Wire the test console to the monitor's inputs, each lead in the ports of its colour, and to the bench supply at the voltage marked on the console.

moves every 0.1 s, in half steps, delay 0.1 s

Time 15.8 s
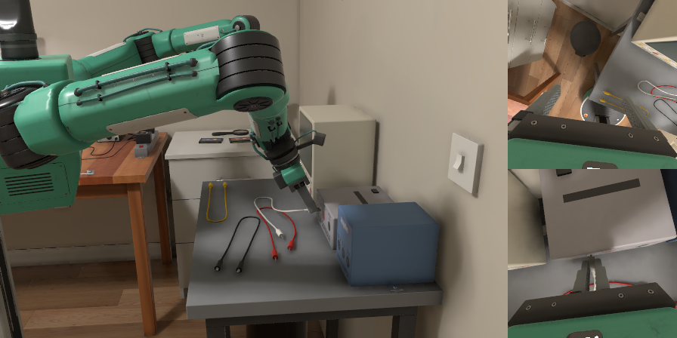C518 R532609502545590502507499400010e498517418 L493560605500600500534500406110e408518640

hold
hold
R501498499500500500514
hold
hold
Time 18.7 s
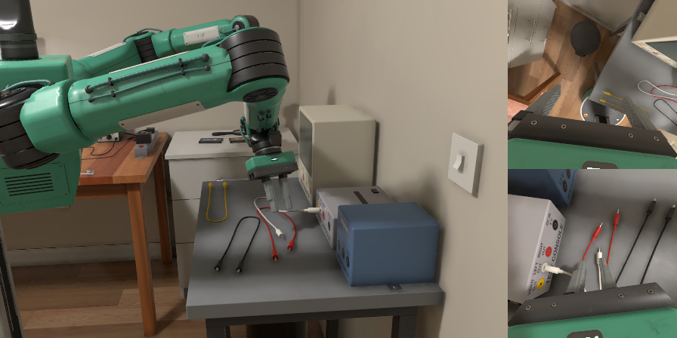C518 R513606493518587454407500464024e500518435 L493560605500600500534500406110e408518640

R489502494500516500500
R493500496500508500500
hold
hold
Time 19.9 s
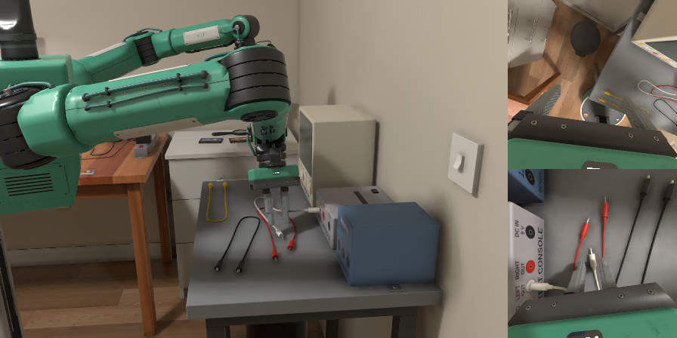C518 R512615490508594467403499474024e500524424 L493560605500600500534500406110e408518640

R499516496e501504507
R499508499
hold
hold
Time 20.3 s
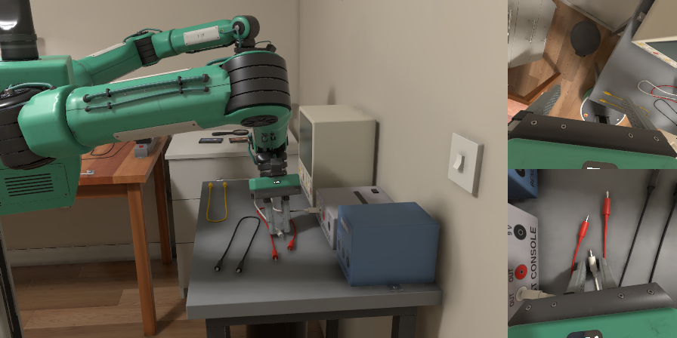C518 R512618490509594467403500474024e500525425 L493560605500600500534500406110e408519640

hold
R499500499500500500476
hold
hold
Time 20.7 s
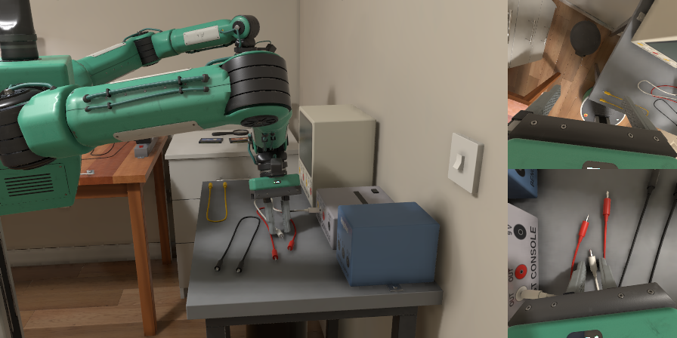C518 R512618490508594467403499474024e500525425 L493560605500600500534500406110e408519640

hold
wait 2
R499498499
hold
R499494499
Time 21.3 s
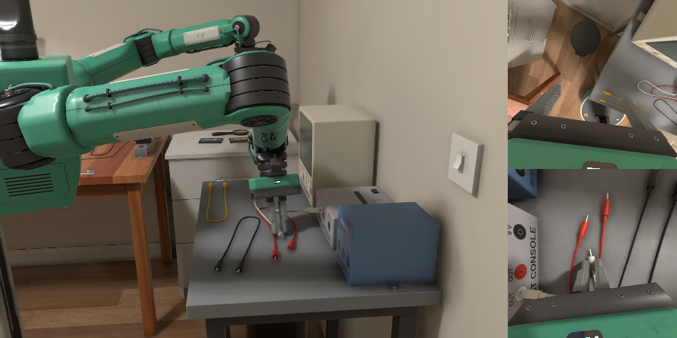C518 R512618490508594467403499474010e500525425 L493560605500600500534500406110e408519640

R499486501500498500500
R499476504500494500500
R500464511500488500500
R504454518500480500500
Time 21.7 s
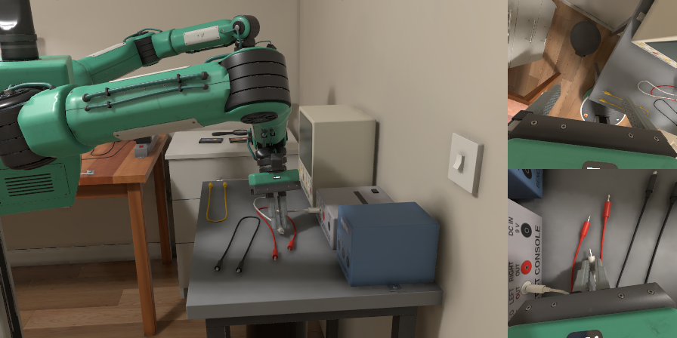C518 R512613491510594467405499469010e500522425 L493560605500600500534500406110e408519640

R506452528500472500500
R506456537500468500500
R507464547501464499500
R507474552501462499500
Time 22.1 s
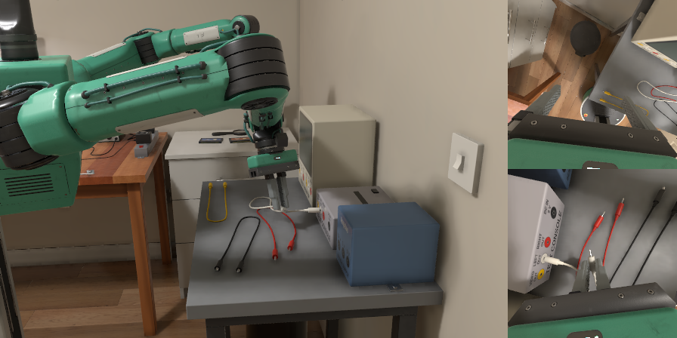C518 R514604499518594471415500447011e499518429 L493560605500600500534500406110e408519640

R509486557500464500500
R509494562500464500500
R509500565500464500500
R510500564501464499500e500500551
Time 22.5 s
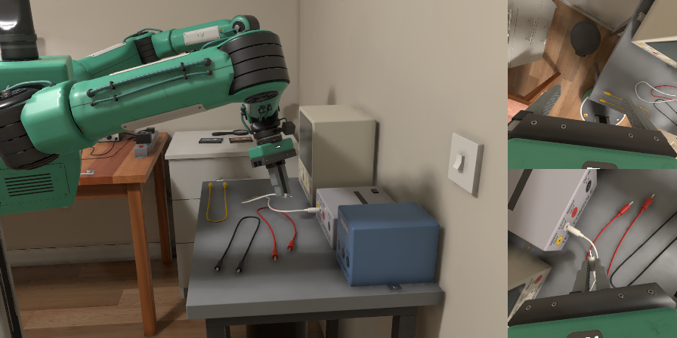C518 R516603513525594476433499426011e500518439 L493560605500600500534500406110e408519640

R510498564501462499500e499500549
R509496565501462499500e500510545 L497498497
R507498564500464500500e499510544
R509498562500464500500e497508542
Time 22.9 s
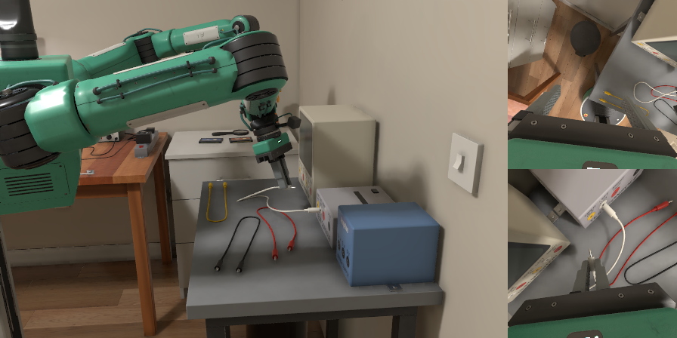C518 R518602528530594484457499410011e499518449 L493560605500600500534500406110e408518640

R509500559501464499500e499514535
R509504551501464499500
R510510538500462500500
R511516525500464500500
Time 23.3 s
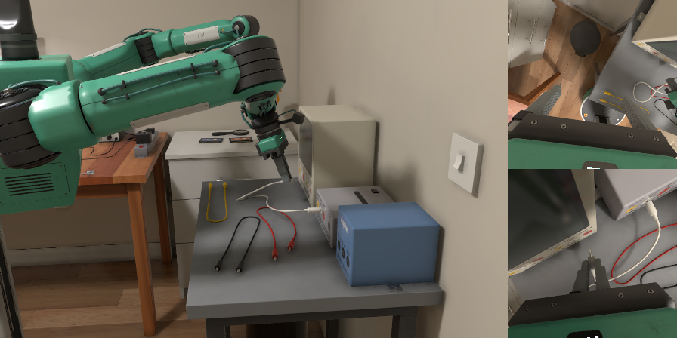C518 R520604540533594494484499401011e499521455 L493560605500600500534500406110e408518640

R510520513501468499500
R507520504501472499500
R506512500500480500500
R503508500500488500500
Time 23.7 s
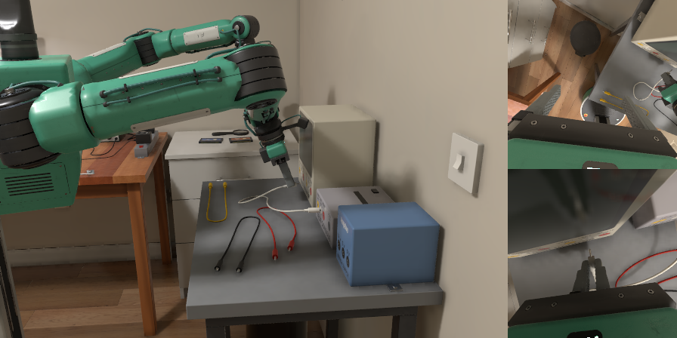C518 R522608542534594501505499400011e500524454 L493560605500600500534500406110e408518640

hold
hold
hold
hold
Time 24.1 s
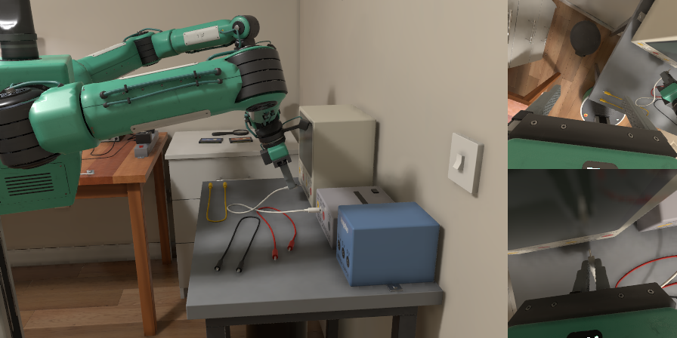C518 R523609542534594502507499400011e500524454 L493560605500600500534500406110e408518640

hold
R499498496
R500498494
hold
hold
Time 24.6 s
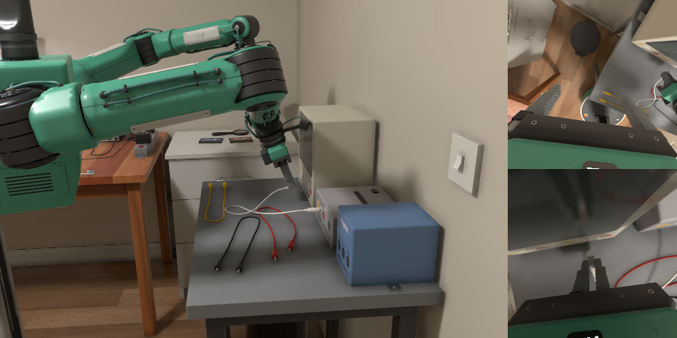C518 R523609542534594502507499400011e500524453 L493560605500600500534500406110e408518640

hold
R511498500
R524498501501498501500
R525498500
R521498499500500500500
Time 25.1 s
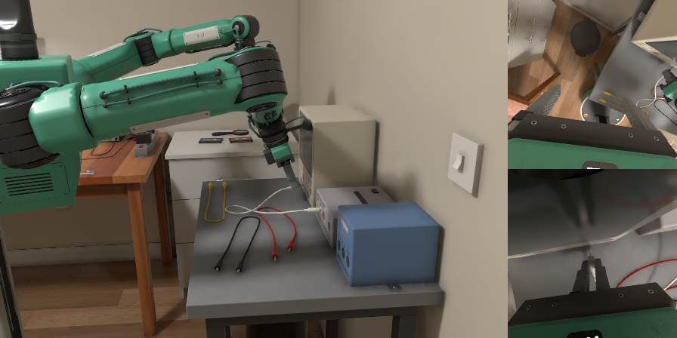C518 R526609542533594502508500400011e500525453 L493560605500600500534500406110e408518640

R518496499
R527496499
R535494499
R542492500
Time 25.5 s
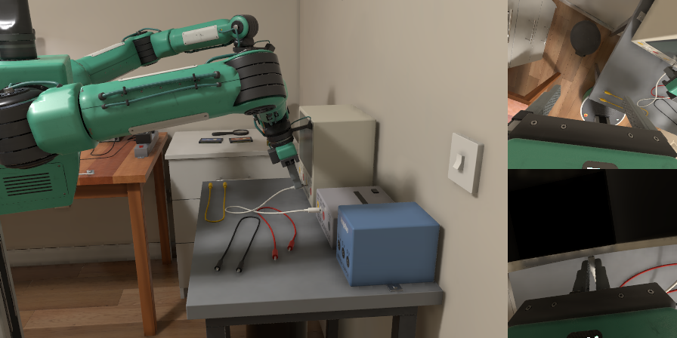C518 R527609542531595501508499400011e500527454 L492560605500600500534500406110e408519640

R540492500
R530492499
R511496497
R503496497
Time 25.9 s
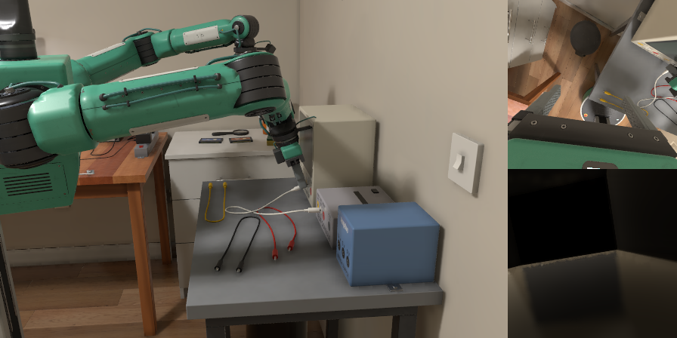C518 R530609543531595502508499400011e500527454 L493560605500600500534500406110e408519640

R500496497
R497496497
hold
hold
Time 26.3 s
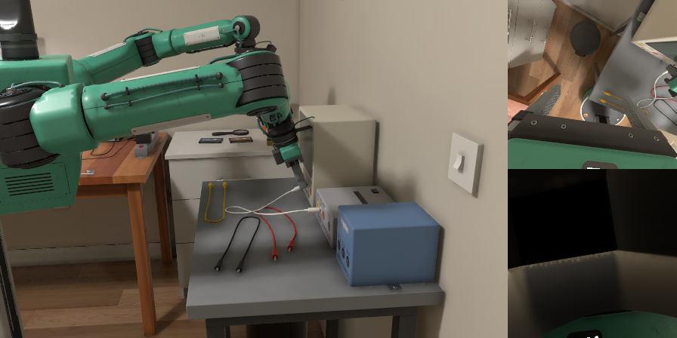C518 R530609542534594502508499400011e500526454 L493560605500600500534500406110e408518640

hold
hold
hold
hold
R494498497
